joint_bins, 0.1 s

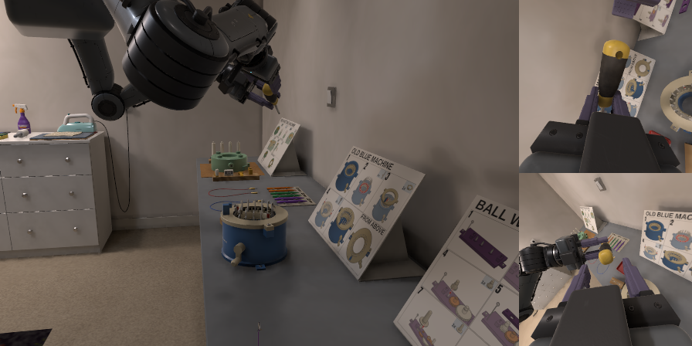R joints 8 49 -27 135 -33 -26 85, 435 -71 475, 59 71 -40, 58 -71 -40, 60. L joints 9 20 -21 117 -44 -36 -26, 509 19 426, 61 -66 -43, -57 1 -82, 27. Torso joints 744. Base. Camera -21 -941 473, 44 87 -23, 89 -45 1

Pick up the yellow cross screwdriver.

128 128 128 128 128 128 128 163 128 128 128 128 128 128 128 0 128 128 127 130
